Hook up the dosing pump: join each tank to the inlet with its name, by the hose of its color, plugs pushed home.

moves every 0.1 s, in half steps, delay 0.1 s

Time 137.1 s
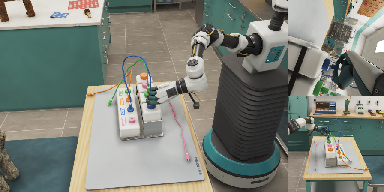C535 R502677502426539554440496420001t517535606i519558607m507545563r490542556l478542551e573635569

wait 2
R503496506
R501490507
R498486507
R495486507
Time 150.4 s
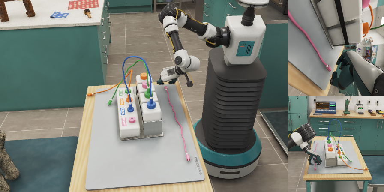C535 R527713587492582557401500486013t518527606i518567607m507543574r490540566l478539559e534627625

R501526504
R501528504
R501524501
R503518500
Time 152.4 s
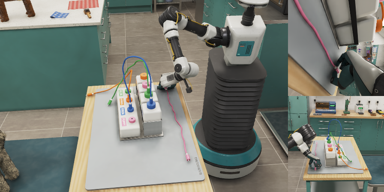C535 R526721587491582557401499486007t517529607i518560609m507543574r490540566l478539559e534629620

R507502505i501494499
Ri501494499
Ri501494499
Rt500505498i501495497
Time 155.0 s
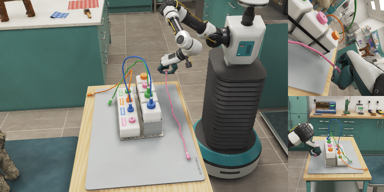C535 R526692581488595528401486505002t518534606i519557609m507545562r489543555l478542550e535621637

R498462483465516513500t500510495i503485491
R498464480465516513500m499500500
R497468479465516513500m500500501
R497470479464514514500
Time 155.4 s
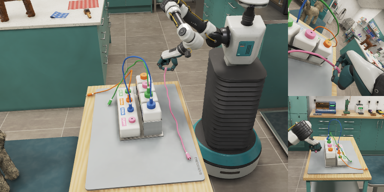C535 R524685576481598505404480520003t517533606i519557609m506545561r490543555l478542551e537618641

R494470478464514514500
R494472478465514513500
R494474478465514513500
R493476477464514514500
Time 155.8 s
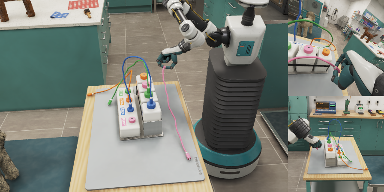C535 R522679570472594483409479535003t517533606i519557609m507545562r490543555l478542551e540614642

R491476476464514514500
R490478474464514514500
R487480474464514514500
R486482472464514514500
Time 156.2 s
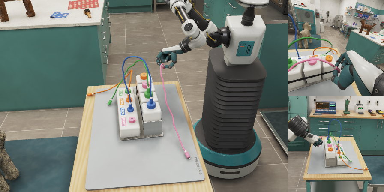C535 R520675564460584463415482550003t517534606i519557609m507545562r490543555l478542551e543611640

R484484471465514513500
R483486469464514514500
R479488468464514514500
R473494465464514514500
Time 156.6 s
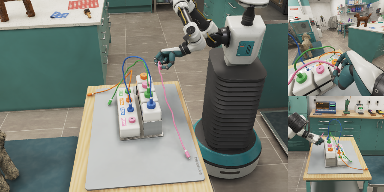C535 R516671557449569448422488562003t517534606i519557609m507545562r490543555l478542551e547608634

R464498460464512514500
R450508454470512514500
R441514451475510512500t503510494
R444518459485506508500t503511494i503484489
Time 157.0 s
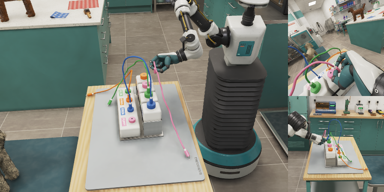C535 R507671548438549439429497570003t517534606i519557609m507545562r490543555l478542551e549609624

R453516472t503514492i503482487
R475508487t502517490i504480485
Rt502516491
Rt502512494i503484489m500500499l500501500
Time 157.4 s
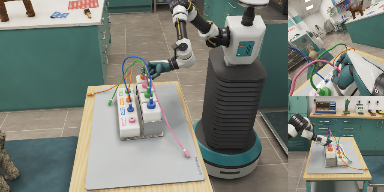C535 R497675540435543438431500573003t518534606i519557609m507545562r490543555l478542551e548614617

Rt502510495i503485490
Rm499500500
Rm500500501l500499500
hold
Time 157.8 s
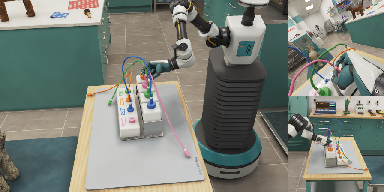C535 R497675541435543438431500572003t518533606i518557609m506545561r490544555l478543550e548614617

hold
hold
R500502503
R500508503
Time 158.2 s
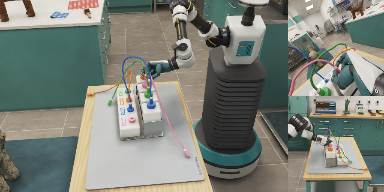C535 R497675541435544438431500572003t518533607i518557609m507545562r490544555l477542550e548614617

R500510503
R501508501
R503508503
R504506502
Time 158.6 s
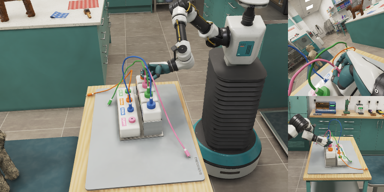C535 R497677541435543438431500572003t518533607i518557609m507545562r490544555l477542550e547615616

R503504503
Rt500512494i503484489
Rt501514492i504482487r500500501
R503498500t501517490i504480485
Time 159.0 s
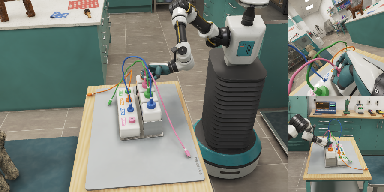C535 R497679541435543438431500572003t519533607i519557608m507545562r490544555l477542550e547615615

Rt501519488i504478483
Rt502522487i505476481
Rt503524485i506475479
hold
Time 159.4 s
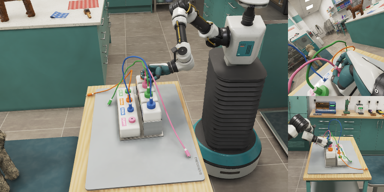C535 R497679541435544438431500572002t518534606i519557608m507545562r490544556l477542550e547615615

hold
R504500502
R504502502
R507504502
